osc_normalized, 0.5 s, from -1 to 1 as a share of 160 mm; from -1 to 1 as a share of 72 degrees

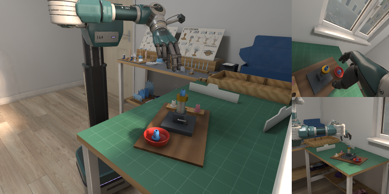R 585 81 1039, 22 8 -97, 91 -38 17, 70, tips 15 4 124, 24 89 125, 6 89 125, -10 40 66, -22 39 59. Camera 1063 -342 1179, -77 51 -39, 54 84 4

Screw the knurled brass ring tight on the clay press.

[-0.206, -0.089, 0.062, 0.000, -0.077, 0.195, -0.46, 0.000, 0.000, 0.000, 0.000, 0.000, 0.000, 0.000, 0.000, 0.000, 0.000, 0.000, 0.000, 0.000, 0.000, 0.000]
